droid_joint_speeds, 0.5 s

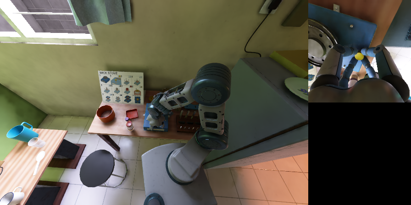R joints 60 -114 16 133 7 28 -85, 349 70 75, 12 -3 -99, -71 70 -10, 21, tips 0 -21 156, 19 0 157, 0 19 157, -20 0 157. Torso joints 487. Base. Head -11 52. Camera 14 149 775, 60 -12 -79, -19 -98 0

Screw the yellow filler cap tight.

[0.22, -0.18, 0.07, -0.13, 0.01, 0.04, 1.90, 0.96, 0.000, 0.000, 0.000, 0.000, 0.000, 0.000, 0.000, 0.000, 0.000, 0.000, 0.000, 0.000, -0.002, 0.000, 0.000, 0.000, 0.00, 0.00]
